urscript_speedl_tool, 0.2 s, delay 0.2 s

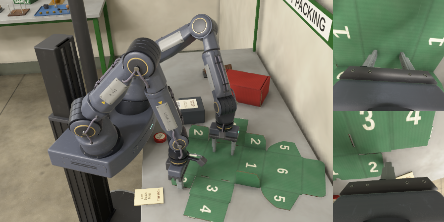R -5 959 924, 1 100 0, -32 1 -95, 0. L 179 971 1121, 0 100 0, -95 0 32, 64. Base. Camera 986, -3 56 83, 100 6 0

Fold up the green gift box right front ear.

speedl(in_tool([0.000, -0.027, 0.013, -0.02, 0.00, 0.00]), a=5) # right
rq_move(255) # right
speedl(in_tool([0.000, 0.000, 0.000, 0.00, 0.00, 0.00]), a=5) # left
rq_move(106) # left
set_base([0.000, 0.000, 0.00])
